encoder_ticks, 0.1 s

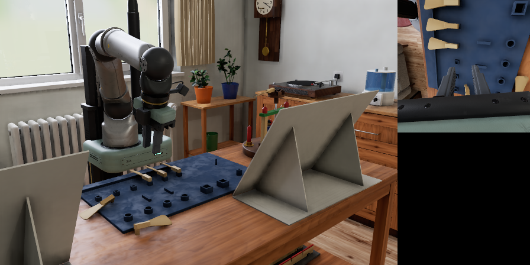R joints 37 46 36 62 -24 95 -102, 589 -190 143, -26 4 -97, 96 14 -25, 28. Torso joints 435. Base. Camera 1387 -678 431, -75 61 -26, 63 77 -1
2463,2567,2463,2754,1771,3126,884,28,435,0,0,2048

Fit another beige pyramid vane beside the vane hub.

2477,2632,2435,2676,1738,3146,816,28,435,0,0,2048
